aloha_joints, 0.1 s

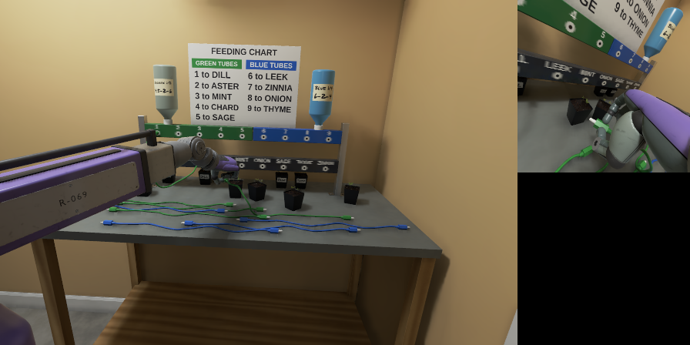R joints 3 94 66 -10 -38 31, 773 -33 100, 39 13 -91, 86 -42 30, 0, tips 19 35 107, 20 56 103, 7 32 74, -8 28 69, -17 29 62. Torso joints 570. Base. Camera -4 -509 402, 87 40 -28, 42 -91 3
[0.048, 1.636, 0.066, -0.179, -0.657, 0.549, 0.00, 0.019, 0.035, 0.107, 0.020, 0.056, 0.103, 0.007, 0.032, 0.074, -0.008, 0.028, 0.069, -0.017, 0.029, 0.062, 0.570, 0.000, 0.000, 0.000]

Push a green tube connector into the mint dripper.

[0.113, 1.633, 0.055, 0.155, -0.695, 0.198, 0.00, 0.021, 0.057, 0.090, 0.023, 0.038, 0.089, 0.007, 0.032, 0.074, -0.008, 0.028, 0.067, -0.016, 0.029, 0.064, 0.570, 0.000, 0.000, 0.000]
